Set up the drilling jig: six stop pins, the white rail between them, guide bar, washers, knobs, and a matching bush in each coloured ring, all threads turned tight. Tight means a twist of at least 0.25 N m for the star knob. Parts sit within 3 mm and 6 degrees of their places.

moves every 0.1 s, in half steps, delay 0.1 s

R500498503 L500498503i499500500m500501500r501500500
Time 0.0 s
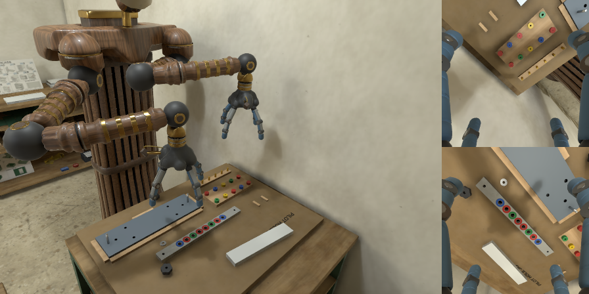C528 R471655457500600500567500574195t500390679i609500679m500609679r391500679e373595425 L530631540500600501433500426195t500610679i610500679m500390679r390500679e430571515

R500498517500508500500t500506500i494500500m500494500r506500500 L500484503t500494500i494500500m500506500r506500500
R501498539500520500500t500512500i489500500m500489500r511500500 L501460504t500488500i488500500m500512500r512500500
R501498556500528500500t500511500i489500500m500489500r511500500 L499434506t500489500i488500500m500512500r512500500
R503498565500530500500t500509500i489500500m500489500r511500500 L499412506t500491500i489500500m500511500r511500500e505448506
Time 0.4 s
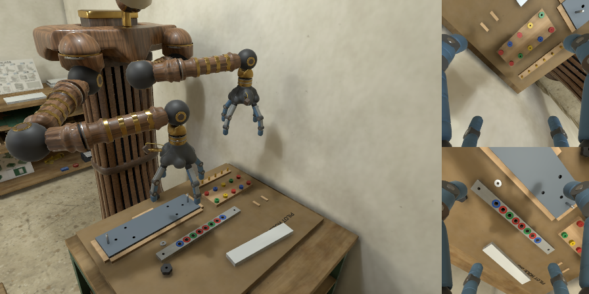C528 R471655462500600500575500566182t500399679i601500679m500601679r399500679e374596425 L530624540500600501433500426181t500601679i600500679m500400679r400500679e430569515

R504498566500532500500t500506500i489500500m500489500r511500500 L497400510t500494500i489500500m500511500r511500500
R503498565500534500500t500505500i489500500m500489500r511500500 L491398514t500495500i489500500m500511500r511500500
R503498562500532500500t500505500i489500500m500489500r511500500 L482404526t500494500i489500500m500511500r511500500e499448513
R501498556500528500500t500507500i489500500m500489500r511500500 L473408537t500493500i489500500m500511500r511500500e492446516
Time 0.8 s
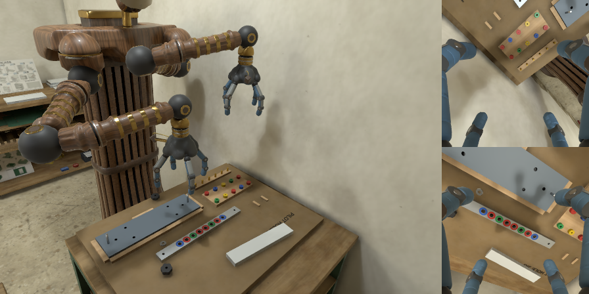C528 R472655477500600500591500542158t500409679i586500679m500586679r414500679e383598426 L528600543500600500433500426157t500591679i585500679m500415679r415500679e430553518

R499498540501518502500t500508500i489500500m500489500r511500500 L462418550t500492500i489500500m500511500r511500500e487452517
Rt500508500i489500500m500489500r511500500 L455430560t500492500i489500500m500511500r511500500e480460517
Rt500508500i489500500m500489500r511500500 L448442568t500491500i488500500m500512500r512500500e476464518
Rt500509500i489500500m500489500r511500500 L443452574t500491500i488500500m500512500r512500500e483484510
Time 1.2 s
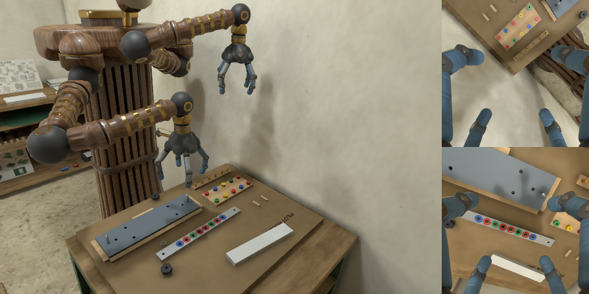C528 R472655482500600500594500535137t500417679i574500679m500574679r426500679e386599426 L520585553501600500433500426136t500582679i574500679m500426679r426500679e426545521

Rt500509500i488500500m500488500r512500500 L439458576t500491500i488500500m500512500r512500500e488498504
R501500504t500509500i488500500m500488500r512500500 L441462578t500491500i488500500m500512500r512500500e499506498
Rt500510500i488500500m500488500r512500500 L442462580t500490500i488500500m500512500r512500500e508508494
Rt500511500i487500500m500487500r513500500 L442462580t500488500i488500500m500512500r512500500e506500498
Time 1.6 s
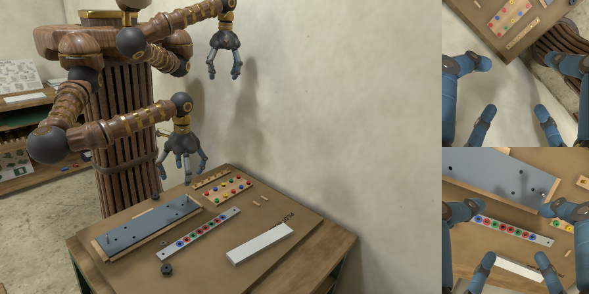C528 R472655482500600500594500535112t500429679i561500679m500561679r439500679e386599426 L506575570501600500433500426110t500571679i559500679m500441679r441500679e421542523

Rt500512500i487500500m500487500r513500500 L441464578t500488500i487500500m500513500r513500500e507492502
Rt500512500i487500500m500487500r513500500 L439464576t500488500i487500500m500513500r513500500e513492501
Rt500513500i487500500m500487500r513500500 L448468568t500487500i487500500m500513500r513500500e523494498
Rt500513499i487500499m500487499r513500499 L462476553t500487500i487500500m500513500r513500500e519494499
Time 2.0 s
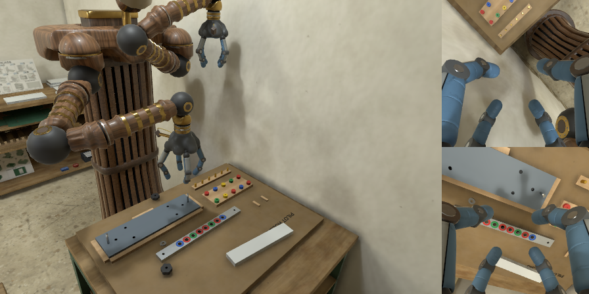C528 R472655482500600500594500535078t500446679i543500679m500543679r457500679e386599426 L492566587501600499433500426076t500553679i542500679m500458679r458500679e423539524

Rt500513499i487500499m500487499r513500499 L478486534t500487500i487500500m500513500r513500500e508494501
Rt500513500i487500500m500487500r513500500 Lt500487499i487500499m500513499r513500499
Rt500512500i495500500m500495500r505500500 Lt500487499i486500499m500514499r514500499
Rt500512500i495500500m500495500r505500500 L500500503t500487500i487500500m500513500r513500500
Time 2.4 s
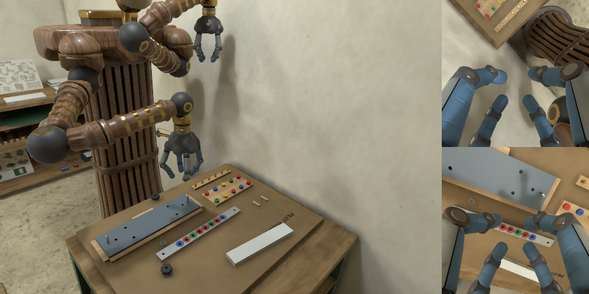C528 R472655482500600500594500535050t500461679i530500679m500530679r470500679e386599426 L489565591500600500433500426048t500538679i529500679m500471679r471500679e424538525

Rt500503500i497500499m500497499r503500499 Lt500489500i488500500m500512500r512500500
Rt500502498i492500497m500492497r508500497 Lt500488500i494500499m500506499r506500499
Rt500503500i499500500m500499500r501500500 Lt500488500i495500499m500505499r505500499
R500496507 L499498508t500496500i497500499m500503499r503500499
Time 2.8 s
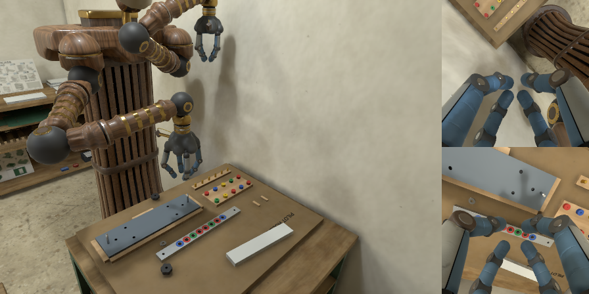C528 R472655482500600500594500535036t500468678i524500677m500524677r476500677e386599426 L489565591500600501433500426018t500521679i517500679m500483679r483500679e424538524

L500498510t500498498i492500497m500508497r508500497
Rt500501500i499500500m500499500r501500500 L500500507t500496500i499500500m500501500r501500500
Rt500504498i493500497m500493497r507500497 Lt500496499i498500499m500502499r502500499
Rt500501500i499500500m500499500r501500500 Lt500494497i494500496m500506496r506500496
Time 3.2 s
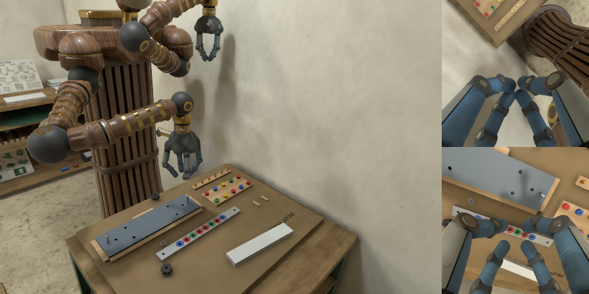C528 R472655482500600500594500535035t500471679i526500678m500526678r474500678e386599427 L489564592500600501433500426011t500517678i513500678m500487678r487500678e424537525

Rt500504499i496500498m500496498r504500498 Lt500498500i502500501m500498501r498500501
Rt500500501i504500502m500504502r496500502 Lt500498500i497500499m500503499r503500499e519514489
Lt500498500m500504499e536524481
Lt500500501i502500501m500498501r498500501
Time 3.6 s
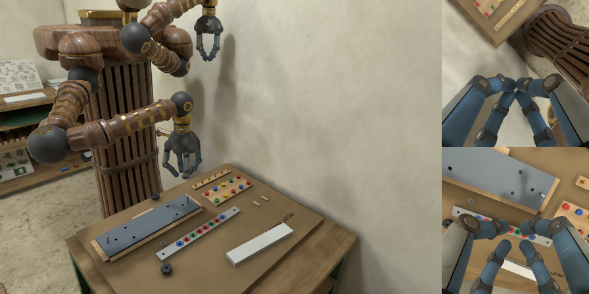C528 R472655482500600500594500535030t500474678i524500678m500524678r476500678e386599427 L489564592500600501433501426007t500514678i512500677m500487678r488500677e425538524

Le512512493
Ri501500500m500501500r499500500
hold
hold
